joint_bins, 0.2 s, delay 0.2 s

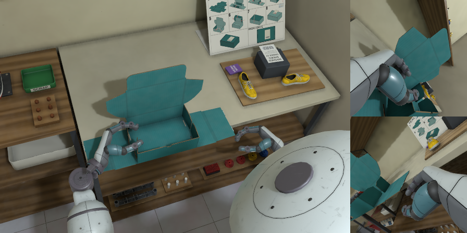R joints 16 50 -14 92 151 -33 -33, 611 -324 772, 16 96 -23, 99 -15 8, 30, tips 21 33 153, 29 83 154, 6 83 155. L joints 32 15 -2 94 102 -53 2, 698 97 890, -4 -100 -3, -99 4 -15, 48, tips 30 -27 153, 30 -94 155, 9 -96 154. Torso joints 465. Base. Camera -12 283 1995, 54 -26 -80, -35 -94 7

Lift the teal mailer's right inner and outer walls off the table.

126 121 137 136 113 129 134 65 128 128 128 128 128 128 128 128 128 128 128 128 128 128 128 128 109 128 128 128 128 128 128 128 128 128 127 128 128 128
